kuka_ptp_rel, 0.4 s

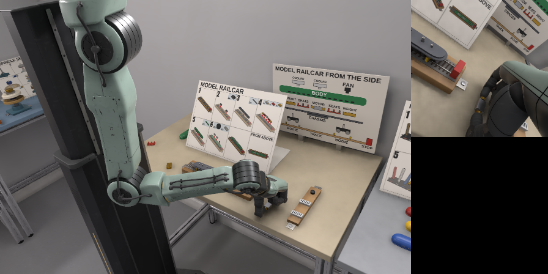R joints -31 -14 116 32 -80 -55, 307 275 -2, 0 3 -100, 6 100 3, 21, tips 22 28 129, 23 83 130, 8 52 86, -13 49 76. Torso joints 728. Base. Camera 684 -371 723, -60 62 -51, 76 64 -12

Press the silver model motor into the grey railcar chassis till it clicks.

PTP_REL {A1 -0.01, A2 0.15, A3 1.37, A4 -0.15, A5 -1.29, A6 0.83}
GRIP(5.3)
SET_thumb({thumb_x 0.0, thumb_y 1.8, thumb_z -1.2})
SET_index({index_x 0.0, index_y -2.3, index_z -0.4})
SET_middle({middle_x 0.0, middle_y 0.1, middle_z -5.5})
SET_ring({ring_x 0.0, ring_y 1.1, ring_z -4.3})
